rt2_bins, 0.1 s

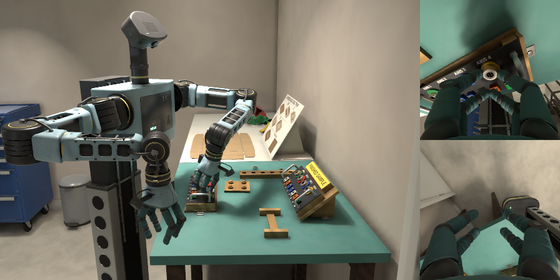R 364 -390 111, 0 0 -100, -99 11 0, 38, tips 18 -27 131, 19 27 131, -19 26 131, -19 -26 131. L 281 12 56, -32 3 -95, -10 -99 0, 19, tips 18 17 130, 19 -18 131, -19 -7 127, -19 6 127. Base. Camera 819 -1060 561, -41 87 -26, 91 42 -3

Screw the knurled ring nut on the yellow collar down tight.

0 128 128 128 128 128 128 169 128 128 128 128 128 128 128 128 128 128 128 128 129 130 128 128 128 87 245 128 128 128 128 128 128 128 128 128 128 128 128 128 128 128
